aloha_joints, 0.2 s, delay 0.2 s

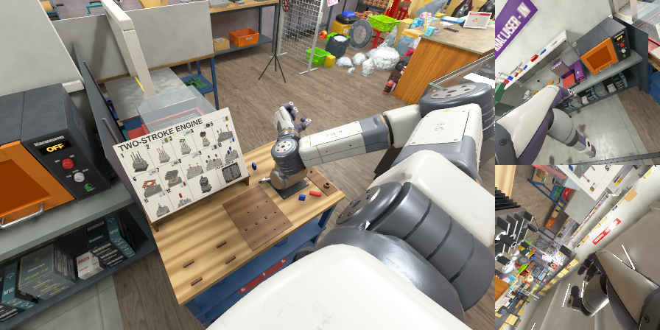R joints 17 88 -52 122 -20 -92 28, 422 -596 406, 0 -100 -2, 100 0 -1, 13, tips 18 27 106, 17 66 108, 7 44 74, -9 40 66, -21 39 59. L joints -8 88 56 110 93 -100 19, 394 467 644, 0 0 -100, -100 0 0, 96, tips 15 12 123, 21 -106 124, 4 -106 125, -13 -107 122, -28 -104 102. Torso joints 904. Base. Head -44 47. Camera 107 -55 815, 49 -48 -73, -70 -72 0
[-0.140, 1.543, 0.971, 1.919, 1.616, -1.751, 0.329, 1.00, 0.015, 0.012, 0.123, 0.021, -0.106, 0.124, 0.004, -0.106, 0.125, -0.013, -0.107, 0.122, -0.028, -0.104, 0.102, 0.302, 1.534, -0.912, 2.137, -0.354, -1.599, 0.487, 0.14, 0.018, 0.027, 0.106, 0.017, 0.066, 0.108, 0.007, 0.044, 0.074, -0.009, 0.040, 0.066, -0.021, 0.039, 0.059, 0.904, 0.000, 0.000, 0.000, -0.770, 0.819]

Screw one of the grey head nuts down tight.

[-0.140, 1.543, 0.970, 1.919, 1.615, -1.751, 0.329, 1.00, 0.015, 0.012, 0.123, 0.021, -0.106, 0.124, 0.004, -0.106, 0.125, -0.013, -0.107, 0.122, -0.028, -0.104, 0.102, 0.233, 1.424, -0.608, 1.982, -0.116, -1.652, 0.173, 0.14, 0.018, 0.027, 0.106, 0.017, 0.067, 0.107, 0.006, 0.043, 0.074, -0.010, 0.040, 0.066, -0.021, 0.039, 0.059, 0.904, 0.000, 0.000, 0.000, -0.769, 0.819]
